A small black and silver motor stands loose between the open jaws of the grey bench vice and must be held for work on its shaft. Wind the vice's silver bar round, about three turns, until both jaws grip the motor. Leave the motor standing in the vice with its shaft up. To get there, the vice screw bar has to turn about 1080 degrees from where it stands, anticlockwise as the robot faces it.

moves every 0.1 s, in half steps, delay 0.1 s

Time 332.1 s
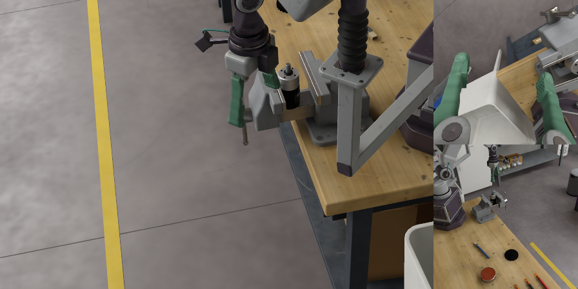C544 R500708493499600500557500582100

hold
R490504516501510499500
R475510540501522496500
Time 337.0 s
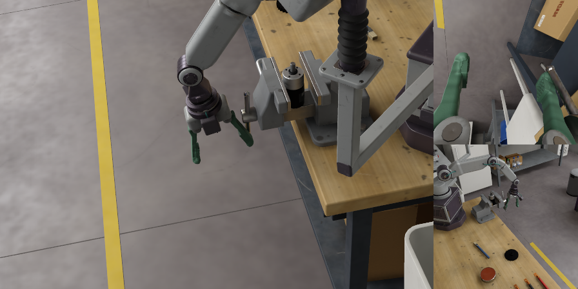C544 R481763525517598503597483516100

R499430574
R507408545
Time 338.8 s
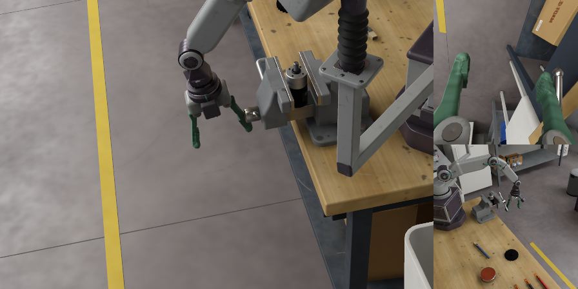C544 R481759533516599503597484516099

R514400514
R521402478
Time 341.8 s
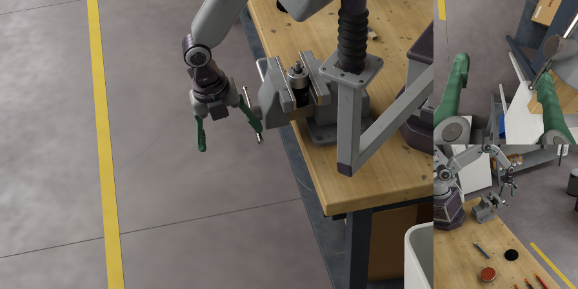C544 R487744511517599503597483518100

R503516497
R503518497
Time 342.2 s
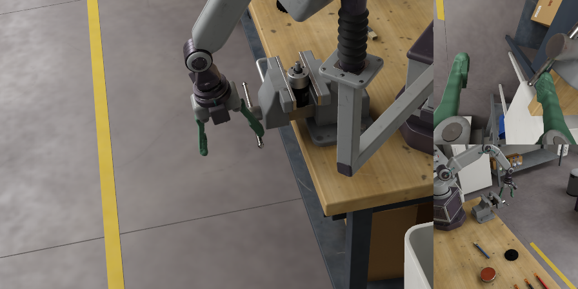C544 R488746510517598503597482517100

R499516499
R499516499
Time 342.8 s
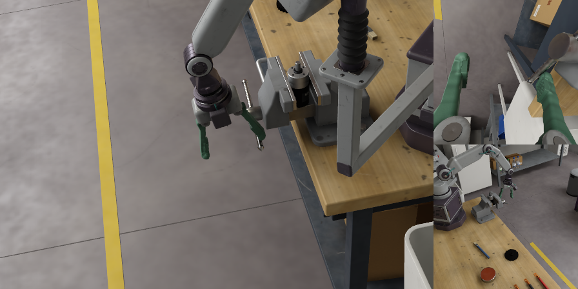C544 R488748510519598504597481517100

R496520499
R496520499
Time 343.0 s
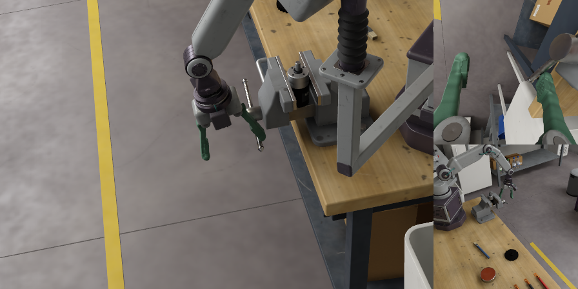C544 R488748510519598504597480517100

R496520502
R496522502
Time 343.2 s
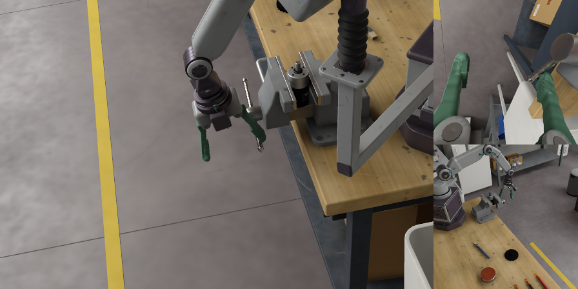C544 R488749510519598504597480517100

R496522502
R496522502
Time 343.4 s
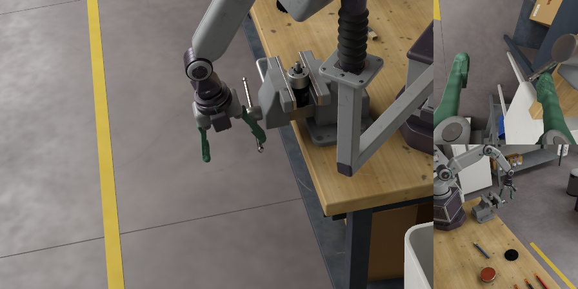C544 R488750510519598504597480517100

R494522503
R494522503
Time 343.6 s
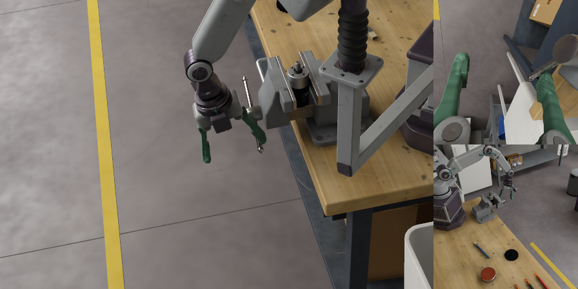C544 R488751510520598504597480517100

R494524503
R493524504
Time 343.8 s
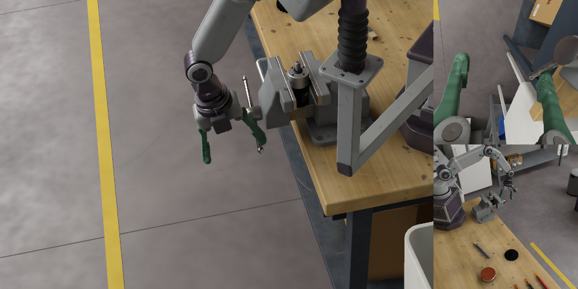C544 R489751510520598504597480516100

R493524504
R493524504497498509500
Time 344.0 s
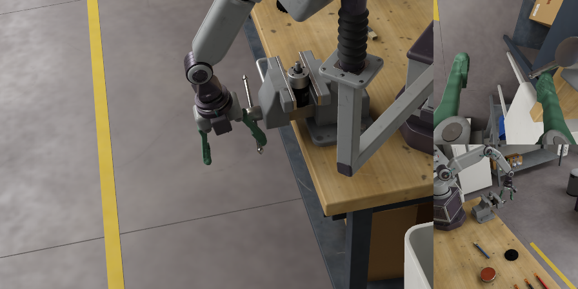C544 R489752510520598504597480516100

R493524504
R490522504
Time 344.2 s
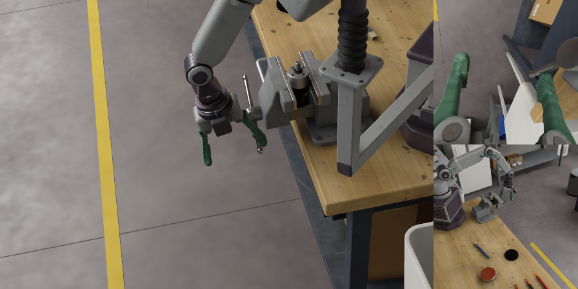C544 R489753510521598504596479516100

R489522506
R489522506
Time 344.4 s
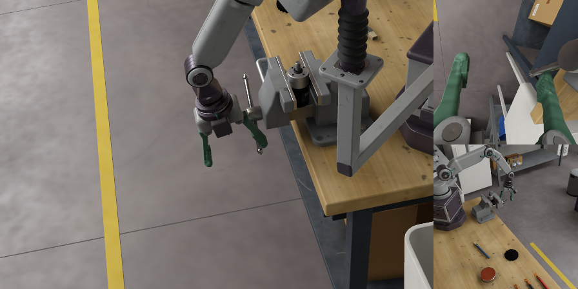C544 R489754510521598504596479516100

R490522507
R489520506
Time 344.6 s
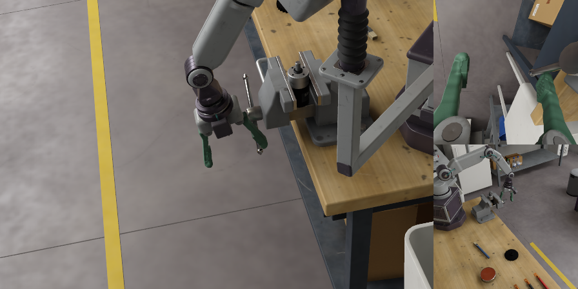C544 R489755511521598504597479515100

R487520507
R487520507
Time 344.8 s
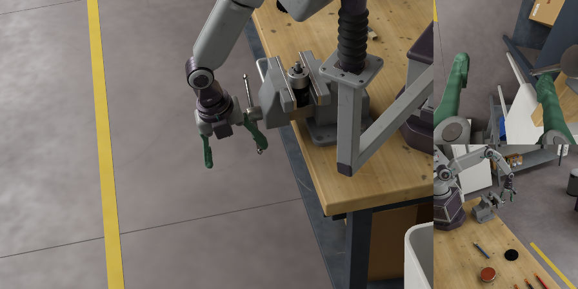C544 R489755511521598504597479515100

R486518509
R486518509
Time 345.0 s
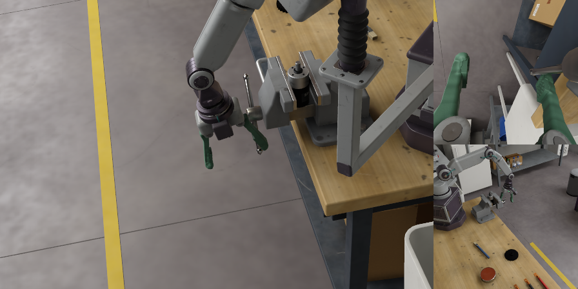C544 R489756511521598504597479515100

R486516509
R486516509
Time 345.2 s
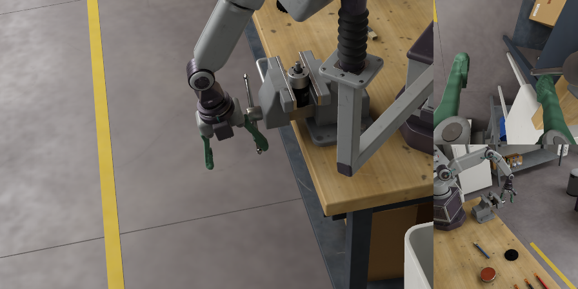C544 R489757512521598504597479515100

R483516509
R483516509
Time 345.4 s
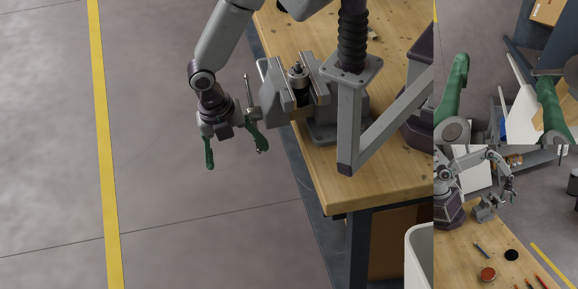C544 R489758512521598503597479515100

R482514510
R482514510
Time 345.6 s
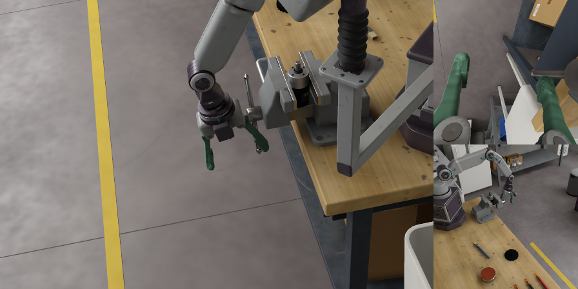C544 R490758512521598503597479515100

R482514510
R483516512
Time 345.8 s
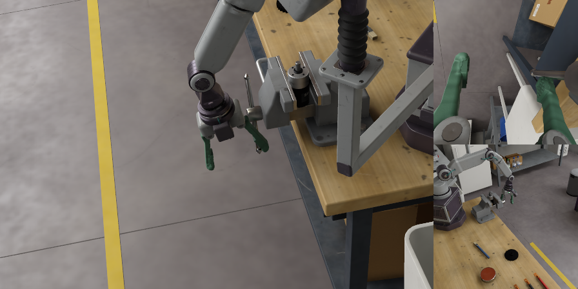C544 R489759513521598503597479514100

R482516513
R481518515
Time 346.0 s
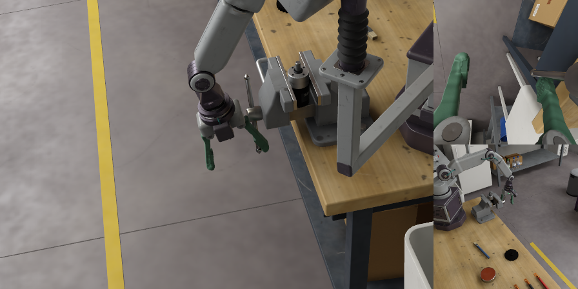C544 R490759513521598503597479514100

R500500500500500500500
hold
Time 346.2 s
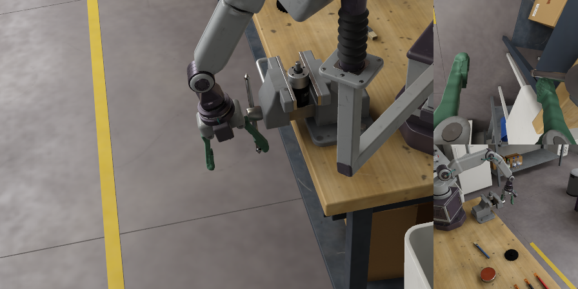C544 R490759513522598504597478513100

hold
hold
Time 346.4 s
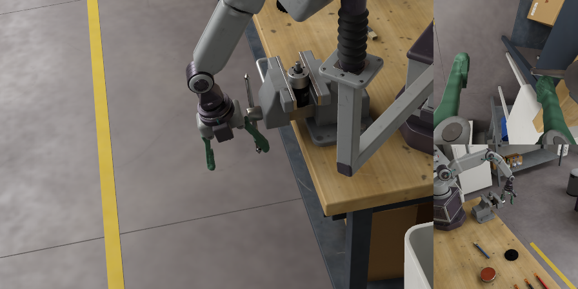C544 R490759513522597504597477513100

hold
hold
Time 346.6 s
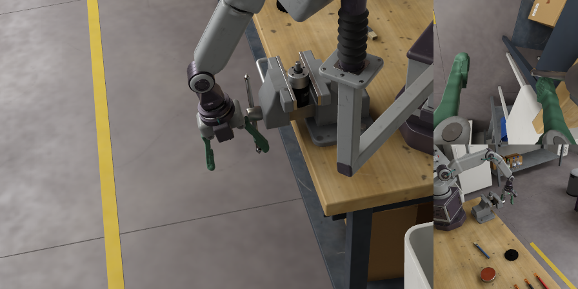C544 R490759513522598504597478513100

R491490483
R482476469
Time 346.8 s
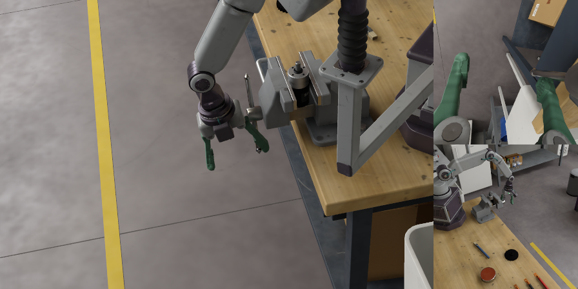C544 R490759513521598503597478514100

R473450471
R468426481
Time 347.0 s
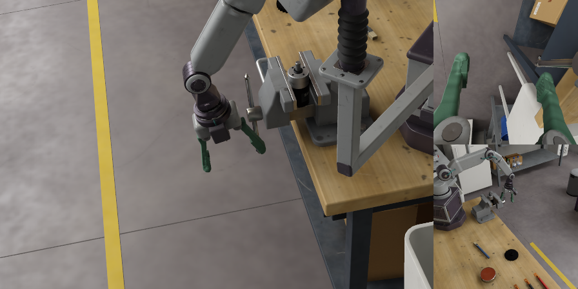C544 R487756509521598504597478514100

R473406488
R481396493
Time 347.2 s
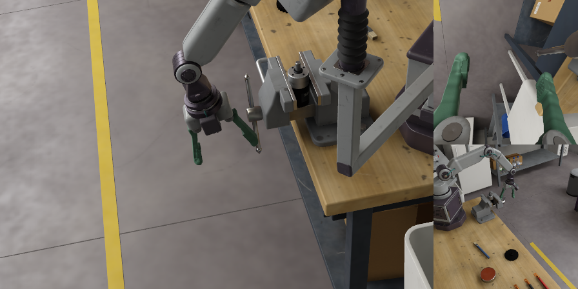C544 R484747507521598504597479514100

R489392497
R493394499
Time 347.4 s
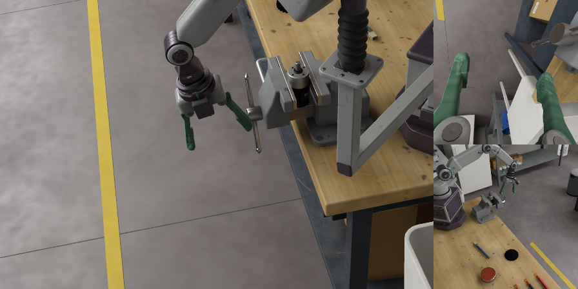C544 R482735507521598504597479514100

R499414499
R500436500
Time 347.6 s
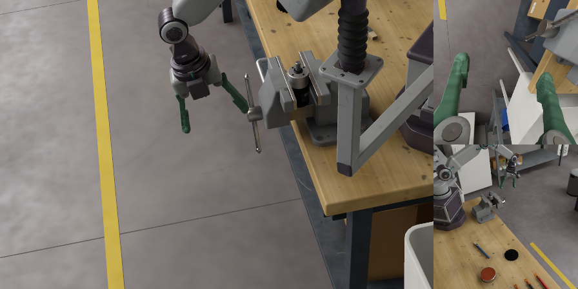C544 R481724507521598504597479514100

R501466501
R500490500
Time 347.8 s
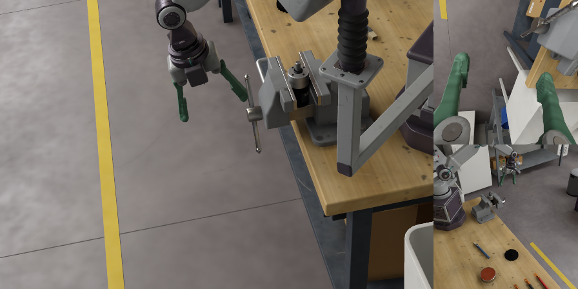C544 R481718507521598504597479514100

hold
hold
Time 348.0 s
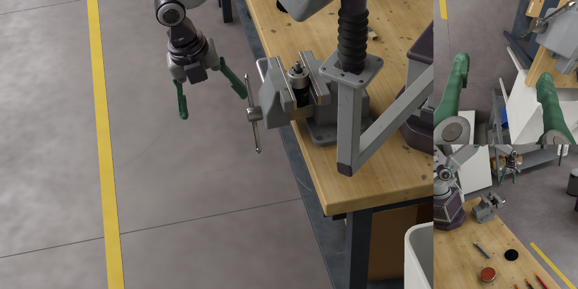C544 R481718507521598504597479514100

hold
hold
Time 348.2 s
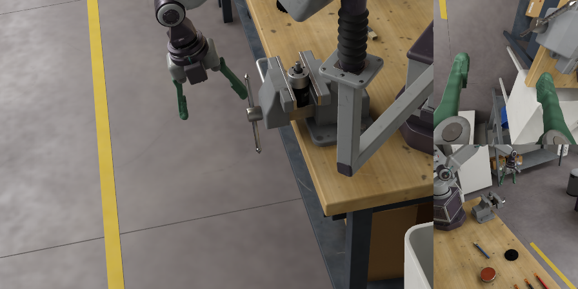C544 R481718507521598504597479514100

hold
hold
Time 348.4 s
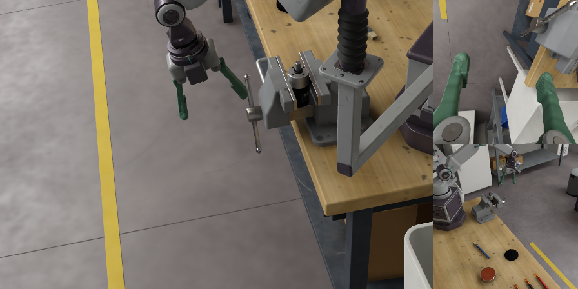C544 R481718507521598504597479514100

hold
hold
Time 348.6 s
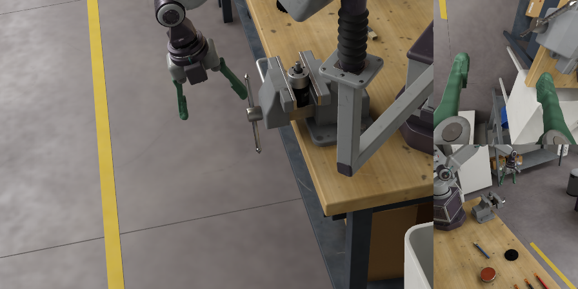C544 R481718507521598504597479514100

done
